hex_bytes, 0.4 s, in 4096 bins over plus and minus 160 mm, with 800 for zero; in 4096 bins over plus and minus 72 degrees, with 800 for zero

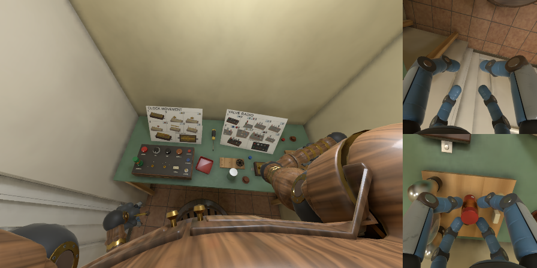R 720 905 367, 0 100 0, 67 0 74, 45, tips 0 -32 179, 32 0 179, 0 32 179, -32 -1 179. L -419 956 36, -18 98 12, 78 22 -59, 59, tips 0 40 179, 39 0 179, 0 -39 179, -39 0 179. Base. Camera 991, 0 84 54, 100 0 0

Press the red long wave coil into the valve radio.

800800800800800800D4C80085D80B7987FF7F58007AB80286E8087F5800800800800800800B19800800800800800800800800800800800800800800800
